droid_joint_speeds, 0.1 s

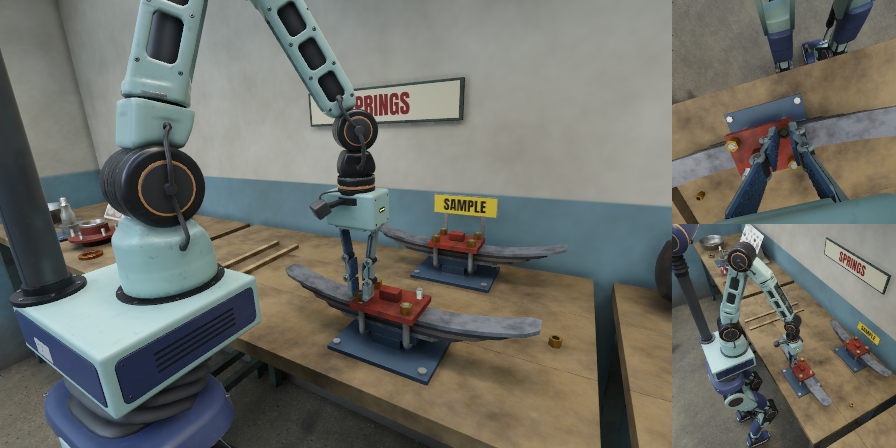R joints 10 14 -27 139 13 29 -48, 278 -179 127, 0 0 -100, 1 100 0, 18. Torso joints 380. Base. Camera -233 -484 431, 79 54 -29, 55 -83 -6

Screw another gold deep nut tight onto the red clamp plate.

[-0.37, 0.08, -0.42, -0.03, 0.25, 0.08, 1.86, 1.00, 0.000, 0.000, 0.000, 0.00]
